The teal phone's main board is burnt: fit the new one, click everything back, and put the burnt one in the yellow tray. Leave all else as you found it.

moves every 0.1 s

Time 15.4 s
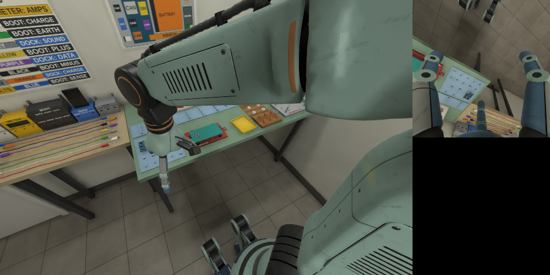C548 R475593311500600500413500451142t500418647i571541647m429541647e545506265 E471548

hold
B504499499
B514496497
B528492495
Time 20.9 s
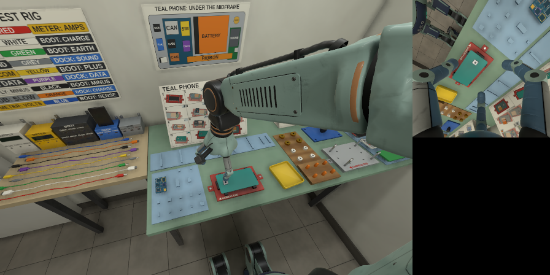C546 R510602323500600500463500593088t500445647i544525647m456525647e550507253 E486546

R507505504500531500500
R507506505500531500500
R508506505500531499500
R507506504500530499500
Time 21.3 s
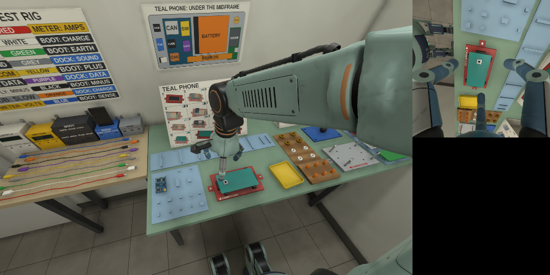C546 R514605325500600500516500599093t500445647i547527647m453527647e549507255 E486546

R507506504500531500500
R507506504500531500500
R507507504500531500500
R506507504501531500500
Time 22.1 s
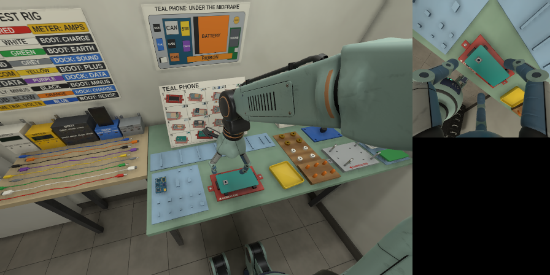C546 R520612329500600500589500545093t500445647i547527647m453527647e548508258 E486546

R509515505500527499500
R508516505500517499500
R506513503500506500500
R503507502
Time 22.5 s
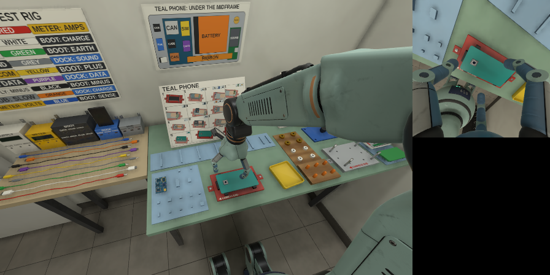C546 R523618331500600500597500525093t500445647i547527647m453527647e547509262 E486546

hold
R500500500
hold
hold
hold
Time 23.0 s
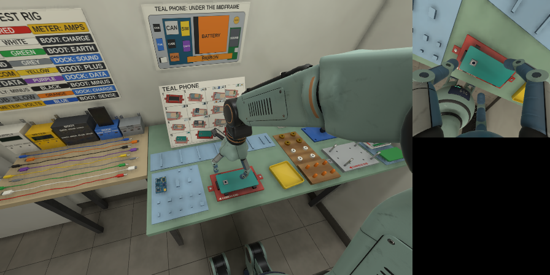C546 R523618331500600500597500526093t500445647i547527647m453527647e547509262 E486546

R501500495
R503500490
R503503490
R502509493
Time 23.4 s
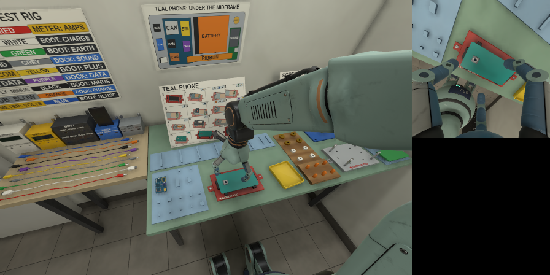C546 R524619328500600500597500526093t500445647i547527647m453527647e547508260 E486546

R501519497
R501527499500501500500
R500525500
R500516500
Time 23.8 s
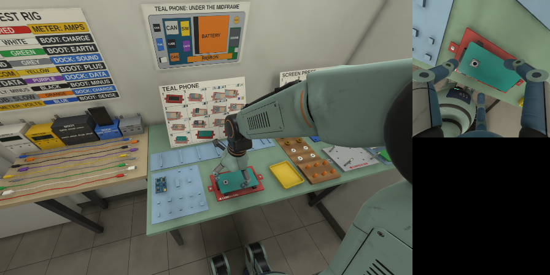C546 R524629327500600500597500525093t500445647i547527647m453527647e546510265 E486546

R500508499
hold
R500500500
hold
hold
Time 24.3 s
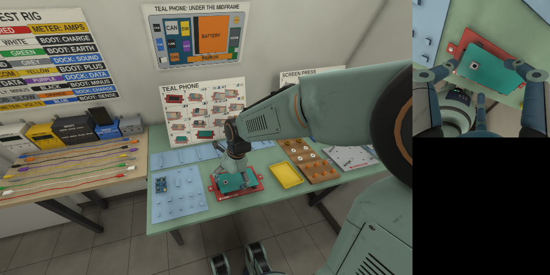C546 R524631327500600500597500525093t500445647i547527647m453527647e545510266 E486546

R501504500
R501509501
R501512501
R501512501501500500500
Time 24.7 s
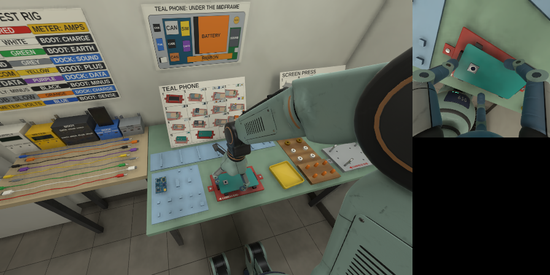C546 R525634327500600500597500525093t500445647i547527647m453527647e545511268 E486546

R500509500
R500506500
R500503500
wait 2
Ri489494498m511494498
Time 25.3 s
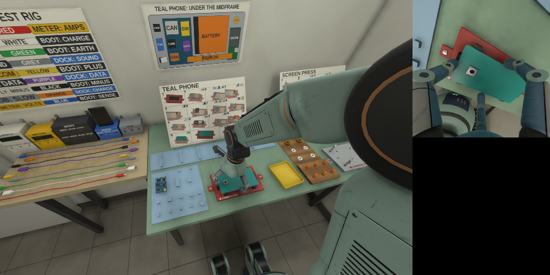C546 R525637328500600501597500525093t500445647i547527647m453527647e544512270 E486546

R500501500t500507500i491495500m509495500
Ri493496500m507496500
Rt500509499i494497500m507496500
Rt500509499i492496499m509495499
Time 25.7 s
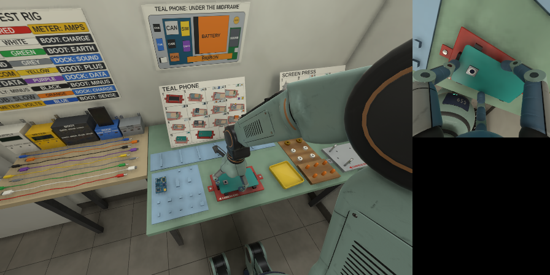C546 R525637328500600501597500525083t500449647i542524646m457524646e544512270 E486546

Rt500509499i490495499m511494499
Rt500509499i487493498m514493498
Rt500510499i486493498m515492498
Rt500511499i485492498m516491498
Rt500512499i484491498m517491498
Rt500512498i482490497m519490497
Rt500513498i481490497m520489497
Rt500514498i480489496m521489496
R500501500t500515497i479488495m522488495
R500499500t500516497i477488495m524487495
R500498500t500517496i476487494m525487494
R500497500t500518497i475487494m526486494
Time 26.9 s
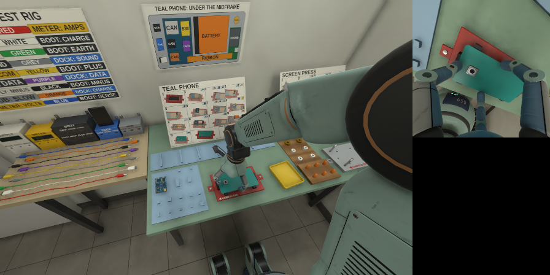C546 R525637327500600501597500525080t500453646i542523647m457524647e544512270 E486546

R500495500
R500496500
R500497500
R500497500i474488493m527487493
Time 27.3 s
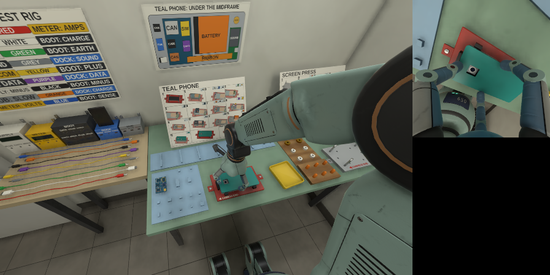C546 R525635327500600501597500525079t500454646i542523647m457523647e544511269 E486546

R500496500
R500494500
R500491500
R500490500
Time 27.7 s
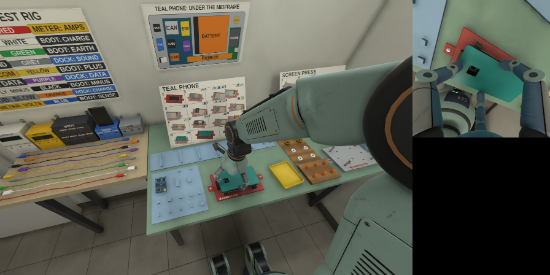C546 R525632327500600501597500525079t500454646i542523647m457523647e545510267 E486546

R500492500
R500496500
Rm527488493
hold
hold
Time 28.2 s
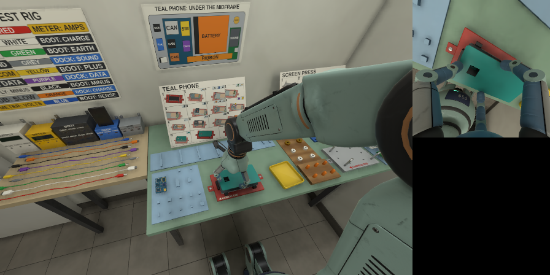C546 R525630327500600501597500525079t500454646i542523647m457523647e546510265 E486546

hold
R501500507t500516497i475490494m526489494
R503500515t500515497i476491495m525490495
R506500527t500514497i477491495m524491495
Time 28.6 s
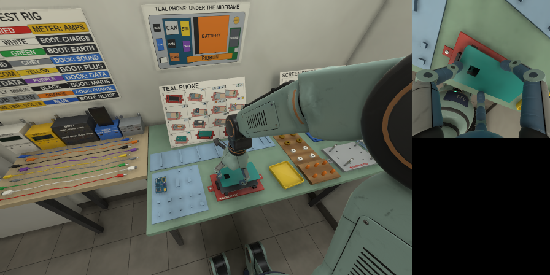C546 R525630331500600501597500525079t500455646i542523647m457524647e545511268 E486546

R510500537i478491495m523491495
R512501545t500512498
R512501549
R512500551i478491495
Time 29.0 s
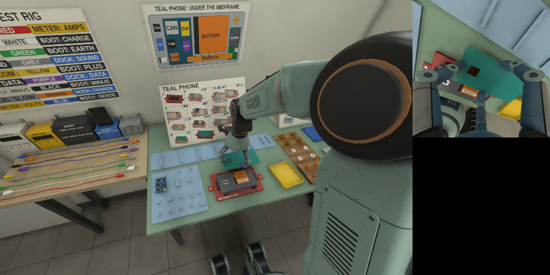C546 R530630352500600500597500525079t500455646i542524647m457524647e544516281 E486546

R512500551i479492496m522491496
R513500551t500511498
R512501549
R510501541
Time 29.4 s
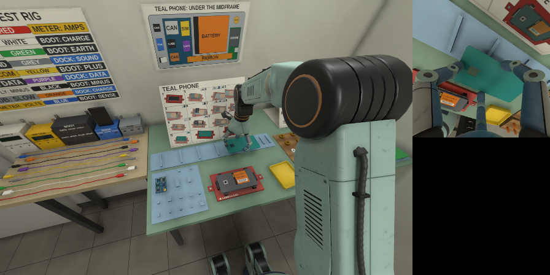C546 R536630374500600500597500525079t500455646i542524647m457524647e544526296 E486546

R508502531
R504508518
R501516507500500500500m522492495
R500520501
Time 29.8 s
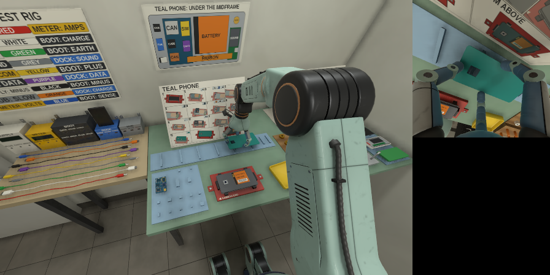C546 R537635381500600500597500525079t500455646i542524647m457524647e544532303 E486546

R500519499
R500514499
R500508500
hold
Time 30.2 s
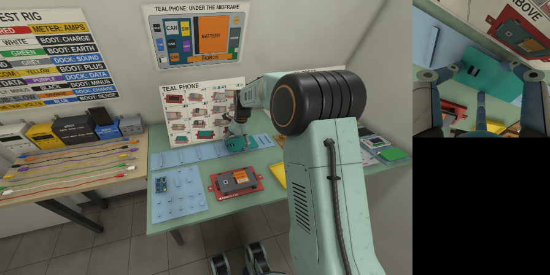C546 R537639381500600501597500525079t500455646i542524647m457524647e544534305 E486546

R500503500500500500500
Ri478493496m523492496
hold
Rt500508499i484494497m517494497
Rt500502500i494498500m506498500
Rt500499501i501500500m499501500
Rt500496500i503502500m497502500
Rt500494500i505503500m495503500
Rt500484500i512507500m489507500
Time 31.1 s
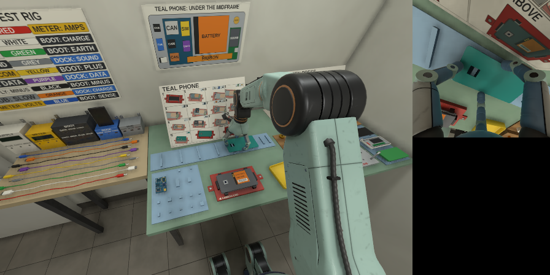C546 R537639381500600501597500525082t500454646i544525647m456525647e544534305 E486546

Rt500483500i512507500m488507500
Rt500484499i508505499m490506499
Rt500497500i499500500m500500499
R500498500t500503500m504498500
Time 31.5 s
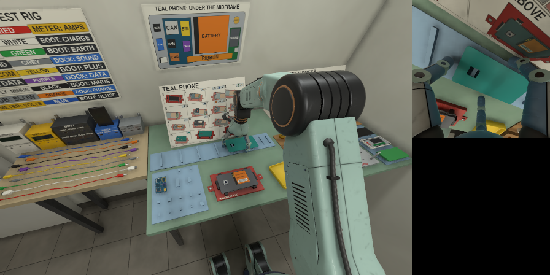C546 R537640380500600500597500525110t500437646i554531646m445532646e544534305 E486546

R500495500t500505500i496498500m506497500
R500493500t500504500
R500492500
R500494500
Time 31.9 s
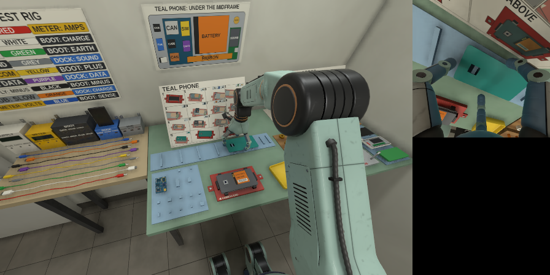C546 R537637380500600501597500525100t500442646i550529646m450529646e544533304 E486546

hold
hold
hold
R500495500t500502500i496498500m504498500
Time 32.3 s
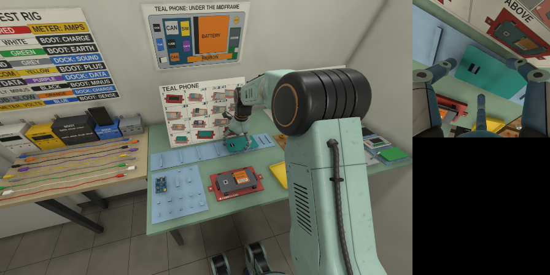C546 R537636380500600500597500525099t500443646i550529646m450529646e544533304 E486546

R500488499
R498481493t500502500
R496478484t500503500
R493484470t500505500i492495500m509495500
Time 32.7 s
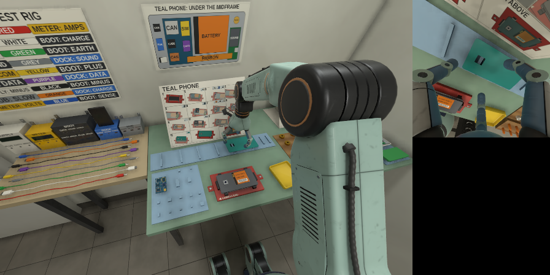C546 R536628375500600501597500525092t500445646i546527646m454527646e544528299 E486546

R490492459499500500500t500502500i500499500m500499500
R487497453t500506500i491495500m509495500
R487499452t500499500i503502500m496502500
R488500452i503502500
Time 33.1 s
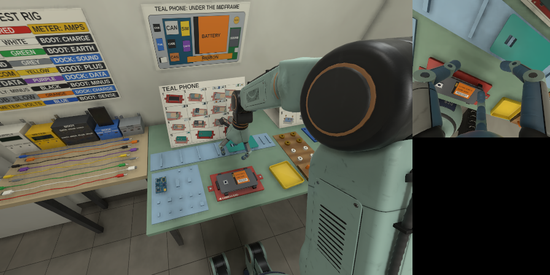C546 R531627357500600501597500525080t500450646i541524647m459524646e544518285 E486546

R488500452
R488500452
R488500453
R490502460
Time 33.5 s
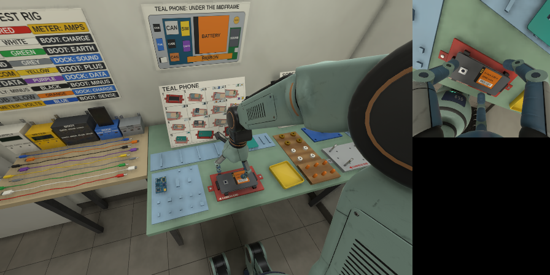C546 R526627334500600501597500525090t500447646i546527647m454526646e545512270 E486546

R493505470
R495508482
R498510493
R500507499
